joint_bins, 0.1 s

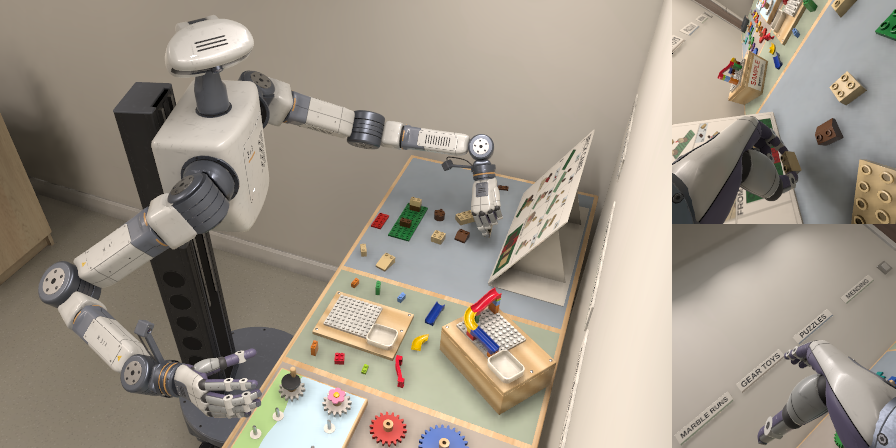R joints -61 17 65 123 7 25 130, 254 -556 327, 93 35 9, 30 -87 39, 96, tips 15 -12 123, 21 106 124, 4 106 125, -13 107 122, -28 104 102. L joints 58 22 -41 43 84 -74 -106, 703 191 47, 36 -6 -93, 19 98 1, 14, tips 15 -26 124, 15 -67 125, 6 -43 69, -10 -40 61, -21 -40 55. Torso joints 673. Base. Camera 529 -1186 1206, -14 75 -64, 99 15 -4

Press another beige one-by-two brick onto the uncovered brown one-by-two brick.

128 128 128 128 128 128 128 255 128 128 128 128 128 128 128 128 128 128 128 128 128 128 128 118 138 129 155 121 136 155 0 128 128 128 128 128 128 128 128 127 128 128 127 128 128 127 128 128 128 128
